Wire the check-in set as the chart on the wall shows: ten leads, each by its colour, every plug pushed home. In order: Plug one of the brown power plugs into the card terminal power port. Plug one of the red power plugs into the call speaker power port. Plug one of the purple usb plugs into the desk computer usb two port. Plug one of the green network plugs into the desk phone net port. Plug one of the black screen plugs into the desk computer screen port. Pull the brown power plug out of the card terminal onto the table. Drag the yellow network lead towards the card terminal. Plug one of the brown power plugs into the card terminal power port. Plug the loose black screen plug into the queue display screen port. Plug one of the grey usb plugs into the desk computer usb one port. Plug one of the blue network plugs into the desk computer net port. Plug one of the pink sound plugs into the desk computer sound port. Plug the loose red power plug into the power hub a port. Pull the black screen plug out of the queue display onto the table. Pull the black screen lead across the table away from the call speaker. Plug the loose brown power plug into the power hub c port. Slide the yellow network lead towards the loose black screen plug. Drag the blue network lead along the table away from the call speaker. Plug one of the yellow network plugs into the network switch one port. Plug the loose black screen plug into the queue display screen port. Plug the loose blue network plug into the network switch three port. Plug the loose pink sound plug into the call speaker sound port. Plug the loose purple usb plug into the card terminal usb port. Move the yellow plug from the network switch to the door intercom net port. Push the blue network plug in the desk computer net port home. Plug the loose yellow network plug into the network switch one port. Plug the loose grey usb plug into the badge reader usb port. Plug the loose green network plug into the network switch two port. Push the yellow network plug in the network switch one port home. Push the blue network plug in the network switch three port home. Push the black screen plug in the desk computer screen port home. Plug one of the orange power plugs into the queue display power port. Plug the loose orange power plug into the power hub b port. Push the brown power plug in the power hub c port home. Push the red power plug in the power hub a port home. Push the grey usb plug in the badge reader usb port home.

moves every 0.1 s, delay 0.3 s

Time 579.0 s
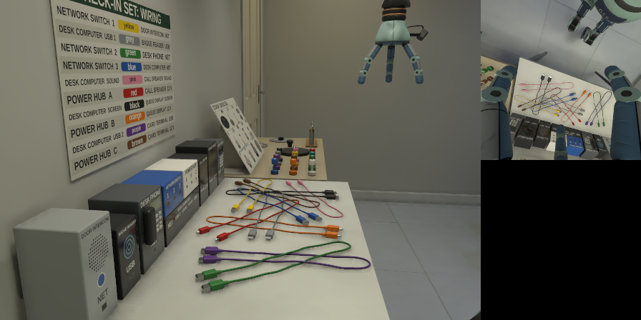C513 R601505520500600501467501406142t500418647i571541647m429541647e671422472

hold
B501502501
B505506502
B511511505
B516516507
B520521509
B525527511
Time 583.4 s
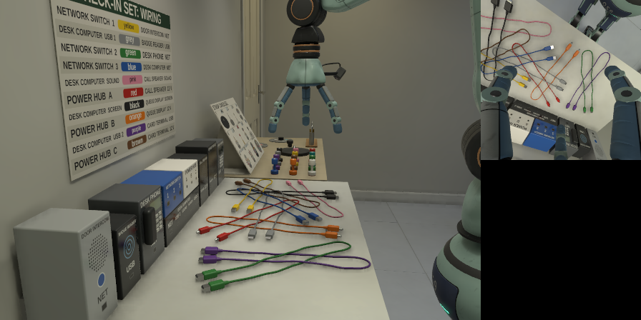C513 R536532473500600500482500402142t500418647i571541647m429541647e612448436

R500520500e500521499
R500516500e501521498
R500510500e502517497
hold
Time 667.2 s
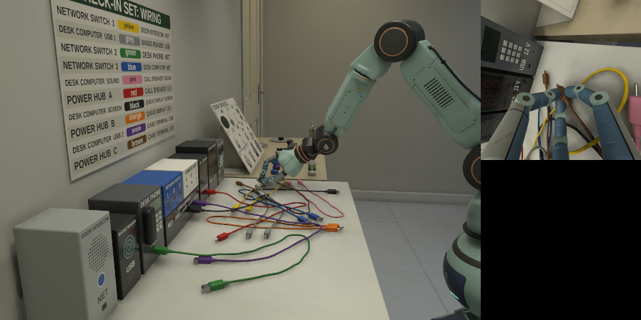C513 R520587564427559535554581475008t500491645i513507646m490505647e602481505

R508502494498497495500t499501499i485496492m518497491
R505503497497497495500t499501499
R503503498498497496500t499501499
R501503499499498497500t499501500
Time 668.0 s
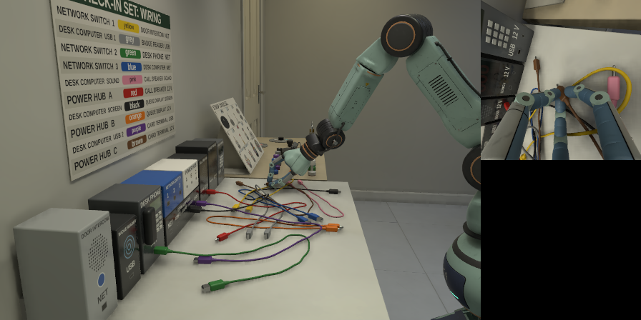C513 R525589561432568527563573475008t500491645i513507646m490505647e604479504

Rt500499500i501501500m499501500
R500500500t500497500i503502500m497502500
Rt500495501i504503500m496503500
Rt500489501i506504500m492506499
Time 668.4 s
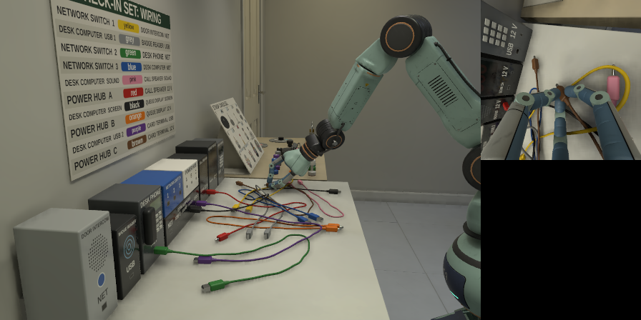C513 R525589561432568527563573475010t500491645i515508646m489505647e604479504

Rt500492501m494504500
Ri500501501m497503500
hold
Rt500499500
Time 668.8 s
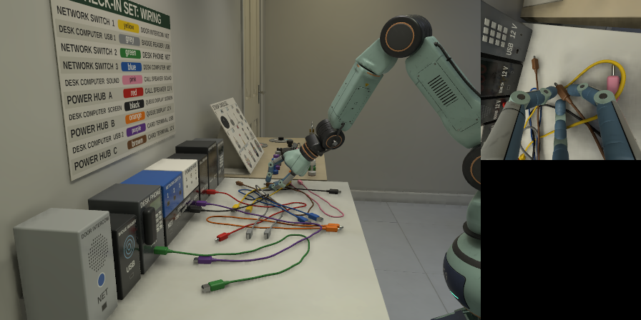C513 R525589561432568527563573475025t500481646i520511646m483509646e604479504

hold
R500500500
R501498500m499501500
R503493499i500501500
R505488498i499500499
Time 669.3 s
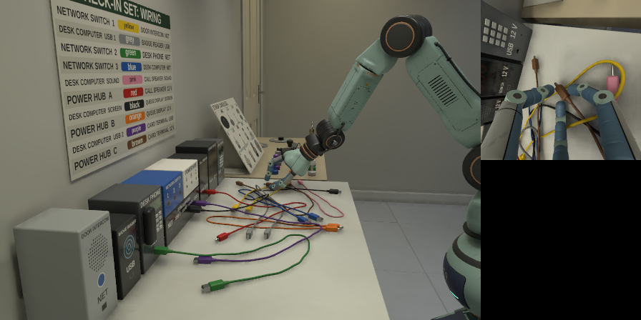C513 R525589561432568527563573475026t500479646i519510647m482510646e604479504

R506484497
R507481497i499499500m501500500
R505483498500500499500t500504499i495496498m505497498
R502489499499499497500t500500501i501500500m501500500
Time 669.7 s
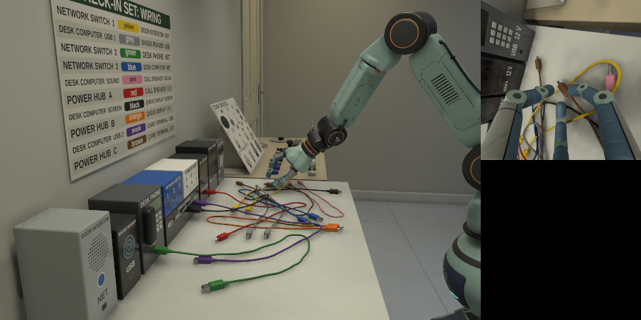C513 R527585560432568527563573475026t500479646i518511646m482511647e608476501

R500493500498499496500t500505499i495497498m506496498
R500495501498499495500t500499500i501501501m499500501
R501495500498498494500
R501496500499498494500
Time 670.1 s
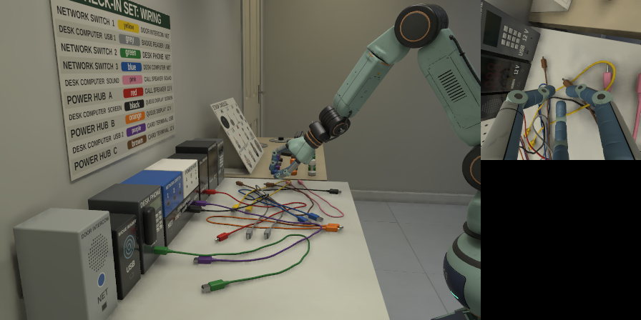C513 R528579559434571525566571475021t500481646i516509646m485509646e611473498

R502497500498499493500t500500501
R502497500498499493500
R502497500498498493500
R502497500497498492500
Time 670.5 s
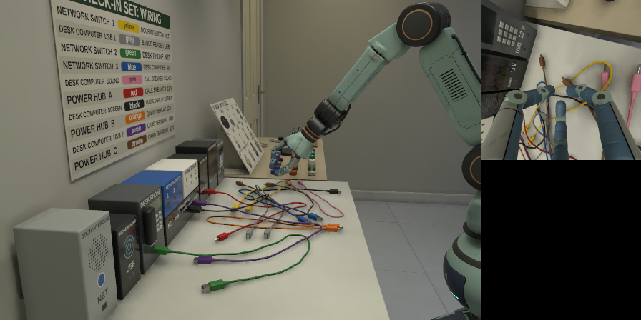C513 R529577559440577522573564475022t500481646i516509646m484509646e612473497

R504497501497498489500
R504498501497497487500
R505498500496496484500
R506499500494495480500
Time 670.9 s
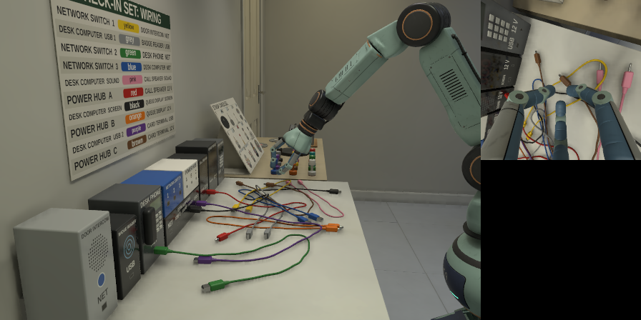C513 R531576559450585517581553475022t500481647i516510646m483509647e612473498

R507501501494495479500
R506503502495496480500
R505504501495496482500
R504505501495497485500
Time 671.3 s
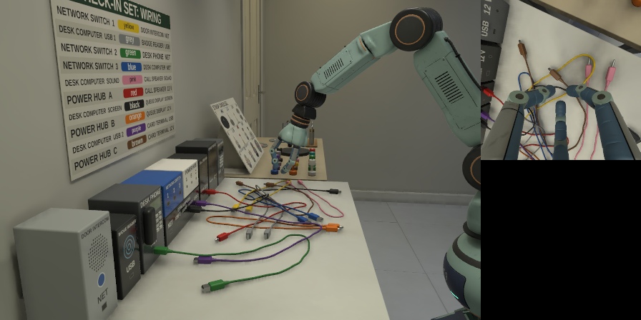C513 R534576559478597507595523478022t500481647i516510646m483509647e607477501

R502506501497498489500
R502507500498498492500
hold
hold
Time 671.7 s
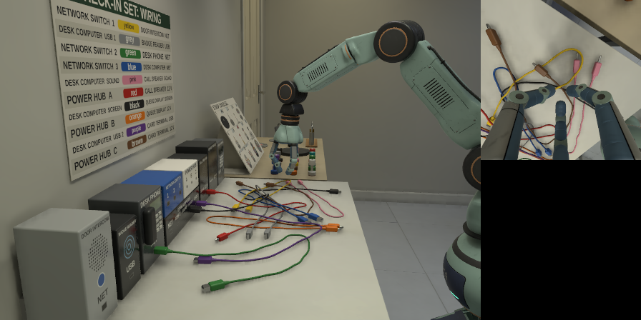C513 R536578560496600501598504481022t500481647i516510646m483509647e600483506

hold
hold
R499501500
R499501499
hold
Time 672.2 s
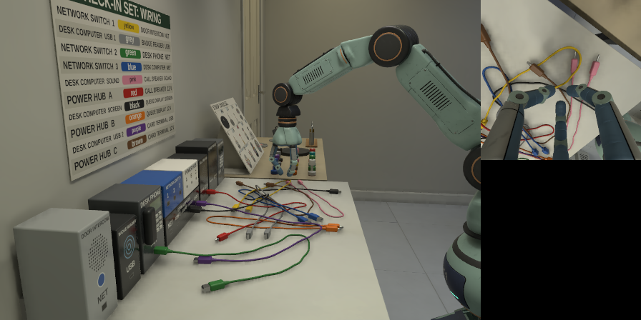C513 R537579559500600500598500482022t500481647i516510646m483509647e598485507

hold
hold
R503506502500503500500t500503499i498498499m503499499
R506511503500507500500t500507497i494496497m507496497
R506513503500508500500t500503499i498499499m502499499
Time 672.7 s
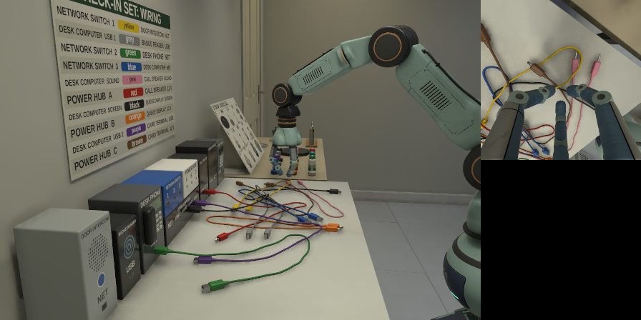C513 R536580559500600500598500482022t500481647i516510646m483509647e598485507

R505513502500508500500t500498501i501501501m499501501
R503513501500507500500
R501511500501505500500
R500508500
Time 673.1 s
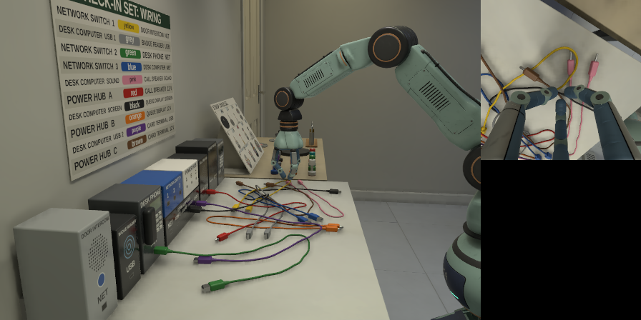C513 R539584560500600500596500473013t500486645i513507645m487507645e598485508

R500506500
R500503500
hold
R500500500
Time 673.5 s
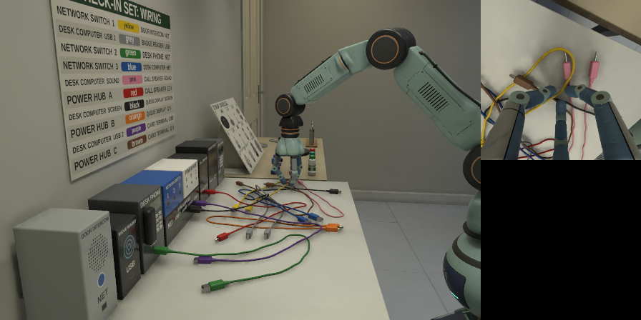C513 R539589560500600500594500467019t500483647i515509646m485509646e597486509

Rt500505500i497498500m504497500
hold
Rt500506500i496498500m504497500
Ri496498500m503498500
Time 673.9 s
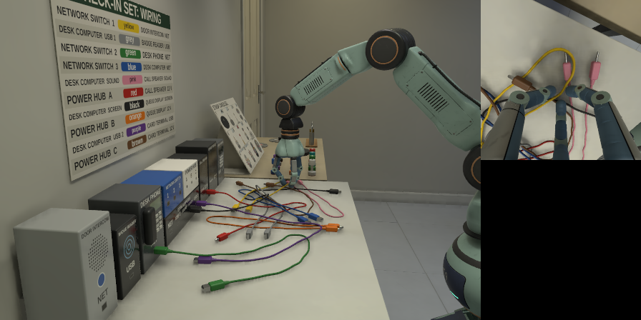C513 R539589560500600500594500467017t500484647i514508646m486508647e597486509

Rt500503499i497498499m504498499
Rt500506497i492495496m508496496
Rt500510495i488493493m512493493
Ri489494494m511494494
R499501500
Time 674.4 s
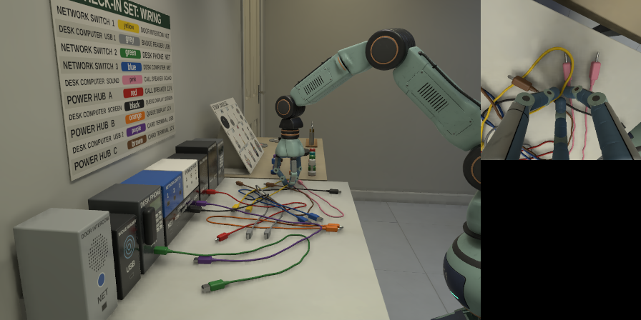C513 R539589560500600500594500467007t500489647i511506647m490505647e597486509

hold
hold
R500501500t500507497i491495495m508495495
R499501500
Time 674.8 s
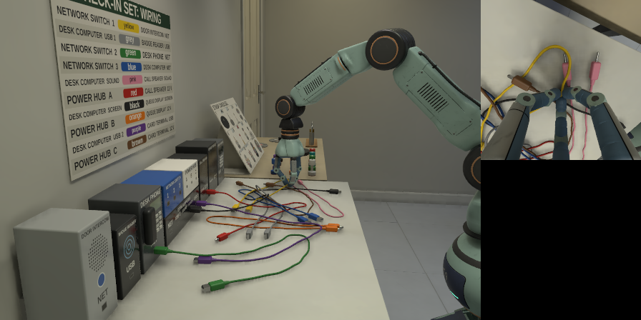C513 R539589560500600500594500467003t500491646i509505646m493505646e597487509

R499501500
Rt500506497i492496496m507495496
Rt500505498i494496497m506496497
Rt500504498i495497497m505497497
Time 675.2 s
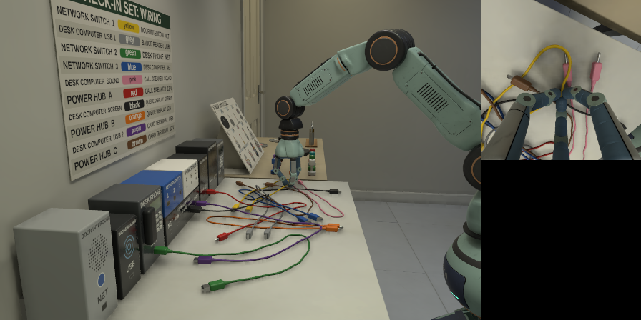C513 R539590560500600500594500467003t500491646i509505646m493505646e597487509

R500498500i496497498m504497498
R500496500t500503499i497498499m503498499
R500494501t500502499m502498499
R500493501i498499499
